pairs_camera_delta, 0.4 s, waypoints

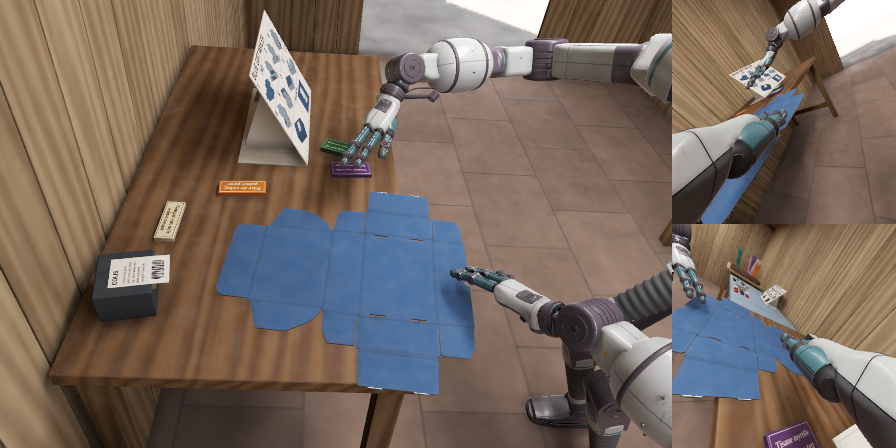R 93 -166 1414, -20 86 47, -51 32 -80, 35, tips 73 128 92, 37 177 120, 7 190 126. L 340 209 1147, -20 59 78, 56 72 -40, 35, tips 72 -128 92, 38 -177 120, 6 -189 126. Base. Camera 1673, 7 -74 -67

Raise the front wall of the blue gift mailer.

R: position x=-47 y=+33 z=+30 rotation rx=-0.2 ry=-2.9 rz=-1.9 grip=+1 thumb thumb_x=-1 thumb_y=+0 thumb_z=+0 index index_x=+0 index_y=+1 index_z=-1 middle middle_x=+0 middle_y=+0 middle_z=+1 | L: position x=+2 y=+26 z=+25 rotation rx=+0.6 ry=-1.0 rz=+0.5 grip=+1 thumb thumb_x=+0 thumb_y=+0 thumb_z=+0 index index_x=+0 index_y=+0 index_z=+0 middle middle_x=+0 middle_y=+0 middle_z=+0 | base forward=+0 left=+0 turn_left=+0.0
